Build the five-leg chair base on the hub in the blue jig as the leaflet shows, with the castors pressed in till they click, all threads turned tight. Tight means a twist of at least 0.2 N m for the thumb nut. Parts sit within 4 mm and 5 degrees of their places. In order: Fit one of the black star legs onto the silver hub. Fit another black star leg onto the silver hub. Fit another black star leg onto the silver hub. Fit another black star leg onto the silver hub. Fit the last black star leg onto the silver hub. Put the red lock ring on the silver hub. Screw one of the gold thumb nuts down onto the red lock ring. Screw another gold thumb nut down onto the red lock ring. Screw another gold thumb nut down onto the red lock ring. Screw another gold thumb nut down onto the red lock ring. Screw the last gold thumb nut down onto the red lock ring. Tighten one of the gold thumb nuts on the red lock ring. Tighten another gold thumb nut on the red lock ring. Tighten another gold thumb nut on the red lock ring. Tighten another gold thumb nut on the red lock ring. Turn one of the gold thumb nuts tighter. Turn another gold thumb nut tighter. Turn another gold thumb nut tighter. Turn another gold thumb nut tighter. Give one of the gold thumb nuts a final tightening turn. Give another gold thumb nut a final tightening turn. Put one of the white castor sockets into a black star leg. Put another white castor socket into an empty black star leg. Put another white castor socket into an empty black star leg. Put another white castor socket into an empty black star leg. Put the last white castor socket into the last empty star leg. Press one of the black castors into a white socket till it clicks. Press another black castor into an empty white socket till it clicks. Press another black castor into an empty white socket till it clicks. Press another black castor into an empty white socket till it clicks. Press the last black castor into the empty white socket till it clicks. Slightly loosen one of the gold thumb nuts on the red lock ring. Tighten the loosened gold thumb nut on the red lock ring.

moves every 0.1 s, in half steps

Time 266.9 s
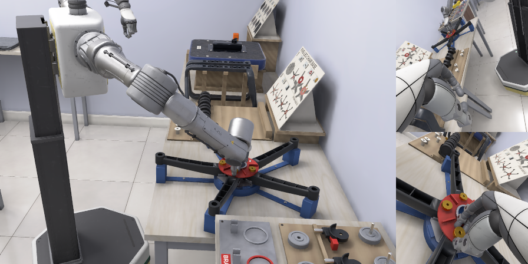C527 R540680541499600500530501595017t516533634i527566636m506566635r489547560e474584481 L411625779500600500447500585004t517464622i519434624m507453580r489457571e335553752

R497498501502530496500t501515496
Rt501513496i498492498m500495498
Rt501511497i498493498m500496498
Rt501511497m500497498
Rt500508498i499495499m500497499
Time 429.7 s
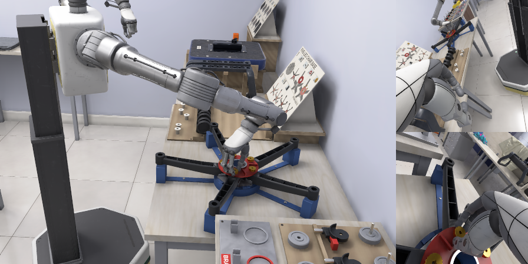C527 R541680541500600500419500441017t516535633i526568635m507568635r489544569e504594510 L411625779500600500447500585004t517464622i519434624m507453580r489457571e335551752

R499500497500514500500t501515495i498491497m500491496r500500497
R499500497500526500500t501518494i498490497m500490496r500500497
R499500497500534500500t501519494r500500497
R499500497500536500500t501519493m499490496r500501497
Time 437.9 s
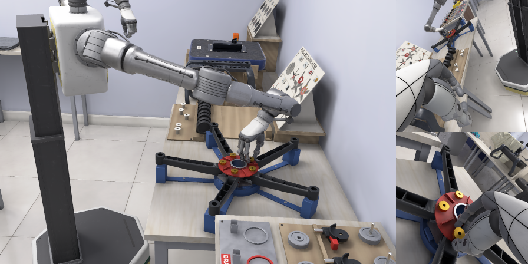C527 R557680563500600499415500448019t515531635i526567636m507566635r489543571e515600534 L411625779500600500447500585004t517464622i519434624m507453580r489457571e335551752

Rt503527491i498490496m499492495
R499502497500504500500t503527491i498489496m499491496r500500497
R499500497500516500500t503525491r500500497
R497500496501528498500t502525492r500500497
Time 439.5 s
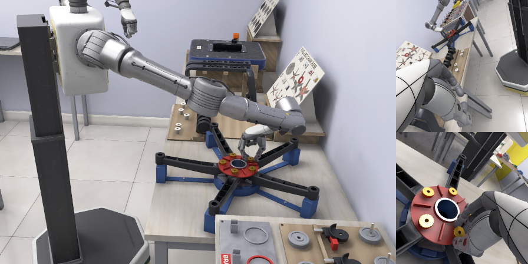C527 R557680563500600499404500529015t516534634i527566635m507565634r489547560e510606526 L411625779500600500447500585004t517464622i519434624m507453580r489457571e335551752

R495500493500538500500t502525491
R496502495502540501500t502525491m499492497
R496502495502538501500t502525491i497490497
R496502495500536500500t502525492
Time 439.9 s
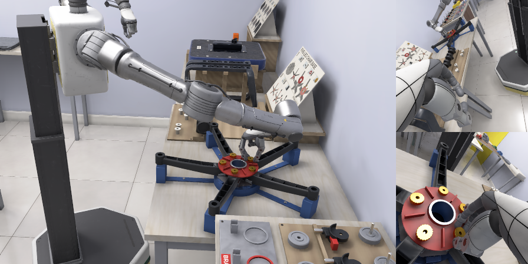C527 R557680563500600500416500554016t516534634i527566635m506566635r489547560e507608520 L411625779500600500447500585004t517464622i519434624m507453580r489457571e335551752

R496502498500524500500t502525491
Rt502525491
R496502498t502525491
Rt502525491
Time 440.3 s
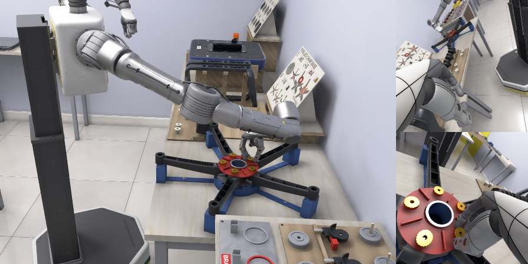C527 R557680563500600499421501562016t516533634i526566635m506566635r489547560e506608518 L411625779500600500447500585004t517464622i519434624m507453580r489457571e335551752

R496502498502504501500t503530488i497487495m500489495
R496502498502514501500t504539482i496483493m500484492
R495502497500526500500t504540481i496482493e490498481
R496502495499532502500t505541480i496481492m499483492
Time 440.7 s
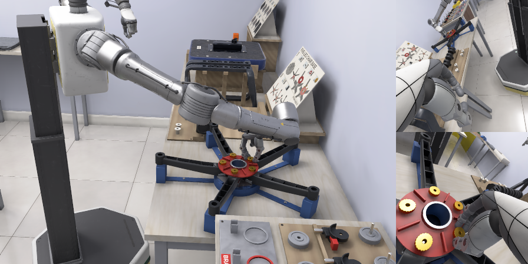C527 R557680563500600500429500571016t516533634i525566635m508566634r489547560e505607516 L411625779500600500447500585004t517464622i519434624m507453580r489457571e335551752

R496502495499532502500t505541480
R495502497500520500500t505541480m498482492
Rt504540481i498482493m498480491
Rt504540481
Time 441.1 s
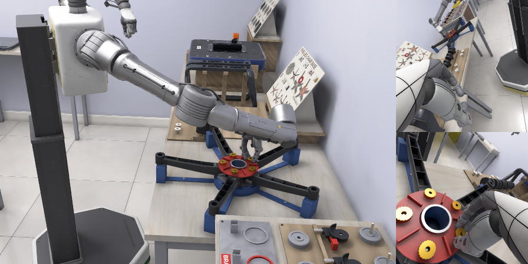C527 R557680562500600499437500578015t516535634i525564634m506567635r489547560e502607512 L411625779500600500447500585004t517464622i519434624m507453580r489457571e335551752

Rt504540481
R498500499502504501500t504540481
R498500499502514501500t504540481
R500500500500524500500t504540481
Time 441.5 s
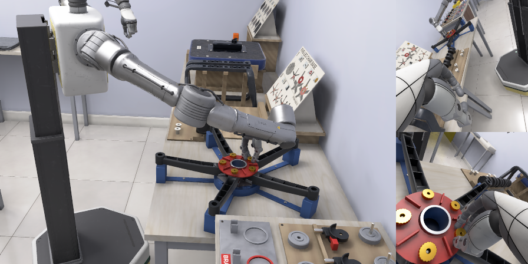C527 R557680562499600500443500582014t516535634i526563634m505567635r489547560e502607511 L411625779500600500447500585004t517464622i519434624m507453580r489457571e335551752

R498500499500530500500t504540481i497484494
R500500500501530498500t504540481
R500500500501520498500t504540481i496486494m500479490
Rt504540481
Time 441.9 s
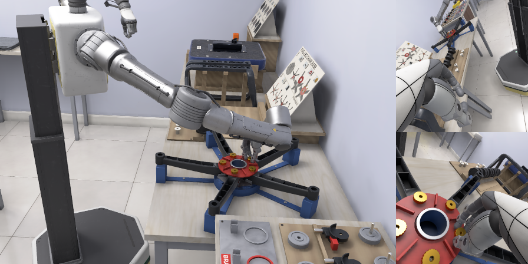C527 R557680562500600500457500590013t516535634i526563635m504567635r489547560e498607507 L411625779500600500447500585004t517464622i519434624m507453580r489457571e335551752

Rt503539481i496485493
Rt503539481
R497500501500504500500t503539481i497483493
R497500501500514500500t503539481
R497500501500524500500t503539481
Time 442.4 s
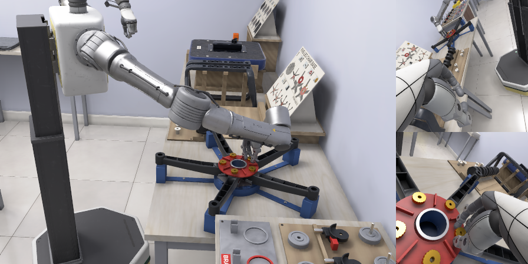C527 R557680562500600500459500591013t516535634i527563634m504566635r489547560e498607505 L411625779500600500447500585004t517464622i519434624m507453580r489457571e335551752

R497500501500530500500t503539481
R497500501502530501500t502539481
R497500501502520501500t502539481
Rt502539481
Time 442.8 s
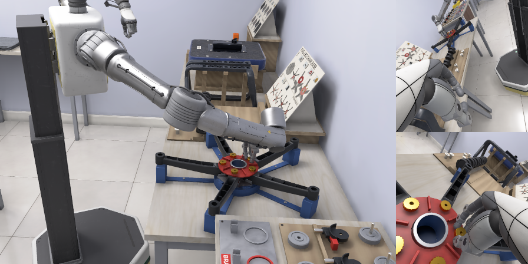C527 R557680562499600500478500597013t516535634i528562634m504566635r489547560e495606502 L411625779500600500447500585004t517464622i519434624m507453580r489457571e335551752

Rt502539481
Rt502539481
Rt501530487i496488495m501484492
Rt500511497i498496499m501494498
R497498501t500499500i500501500m500500501
Rm500501500
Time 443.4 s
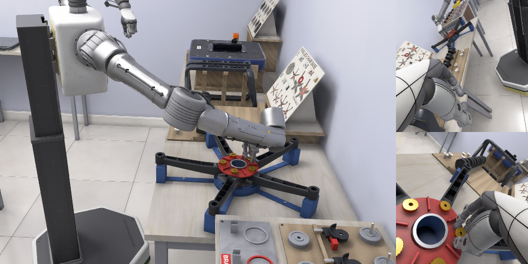C527 R557680562499600500478500598016t516533634i528564635m504567636r489547560e494606501 L411625779500600500447500585004t517464622i519434624m507453580r489457571e335551752

R498494499501500498500i500501500
R496476498501496498500t500501500i500501500m500501500
R490460497500486500500t500499500i500503500m500503500
R476468494500456500500t499494500i500508500m500507500r500498503
